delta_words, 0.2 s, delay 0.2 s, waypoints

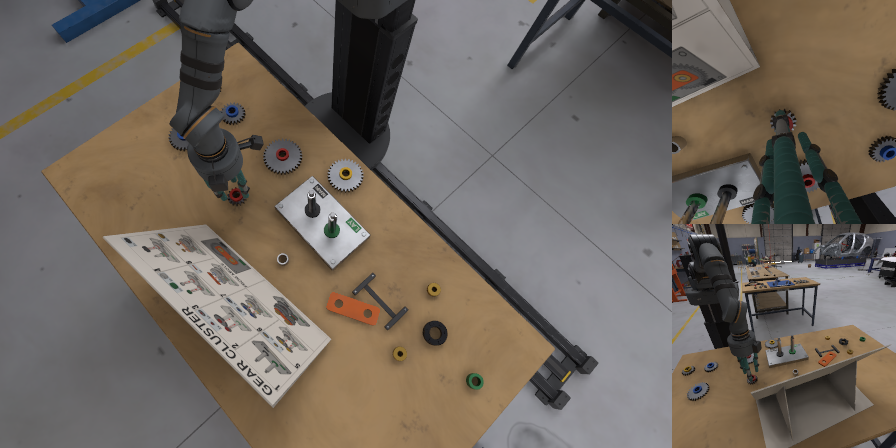R -221 900 399, 0 100 0, -93 0 36, 46. Base. Camera 953, 3 94 33, 100 -3 0

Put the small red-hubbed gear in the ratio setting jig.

R left 1 down 25 tipaway 0 close 22
